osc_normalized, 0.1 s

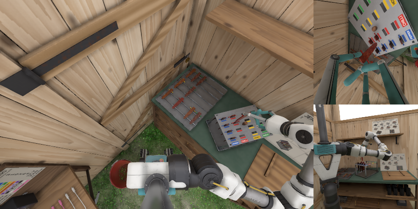R 290 -517 336, 56 7 -83, -50 82 -27, 45, tips 0 -22 200, -38 -22 122, -17 10 200. Base. Camera 47 -13 1034, 42 0 -91, -1 -100 -1

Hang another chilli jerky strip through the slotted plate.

[-0.054, -0.030, -0.036, 0.002, -0.002, 0.038, 0.53, 0.000, 0.000, 0.000, 0.000, 0.000, 0.000, 0.000, 0.000, 0.000, 0.000, 0.000, 0.000]
